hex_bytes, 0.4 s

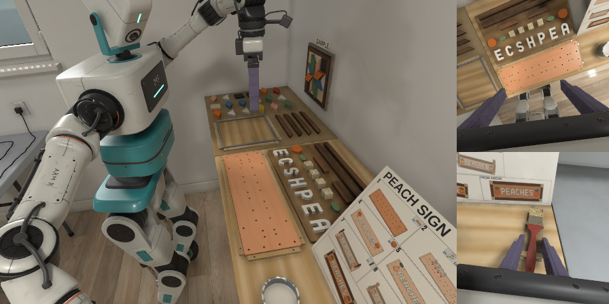R 89 624 76, 72 69 -1, -1 1 -100, 40. L 51 299 717, 0 100 0, -7 0 -100, 128. Base. Camera 635, -4 56 82, 100 8 0

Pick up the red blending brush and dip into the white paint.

7FC806802800800800FFB800800800800800800000800800800
